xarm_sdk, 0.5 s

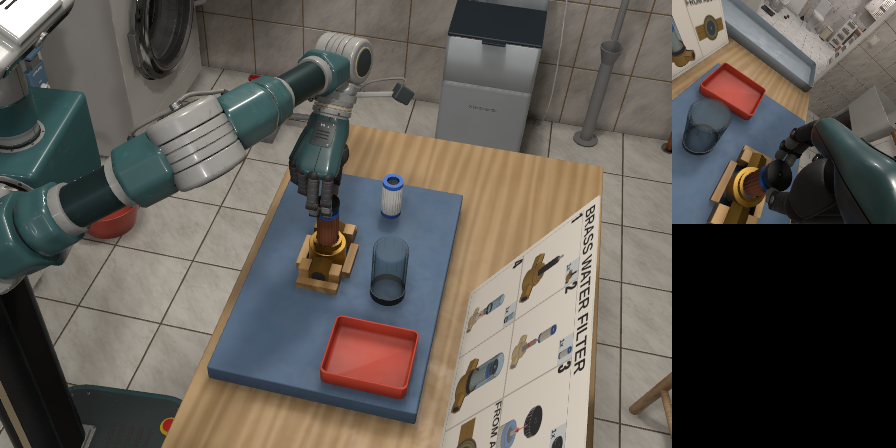R 489 91 168, 0 0 -100, -20 -98 0, 33, tips 15 22 124, 24 70 125, 7 69 125, -10 40 66, -21 39 59. Camera 628 -849 1061, -9 70 -70, 99 15 1
arm.set_servo_cartesian([489.3, 91.4, 168.4, -180.0, -0.2, -11.5])
arm.set_gripper_position(292)
arm.move_thumb(15.1, 21.7, 124.4)
arm.move_index(23.6, 69.9, 125.0)
arm.move_middle(6.7, 69.3, 125.1)
arm.move_ring(-9.8, 39.9, 65.8)
arm.move_little(-21.1, 39.2, 59.2)

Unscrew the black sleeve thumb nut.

arm.set_servo_cartesian([489.2, 92.3, 167.1, -179.5, 0.1, 22.4])
arm.set_gripper_position(119)
arm.move_thumb(18.5, 55.5, 112.9)
arm.move_index(21.4, 53.6, 120.8)
arm.move_middle(5.9, 53.2, 117.8)
arm.move_ring(-9.8, 40.3, 61.6)
arm.move_little(-21.1, 39.2, 56.2)
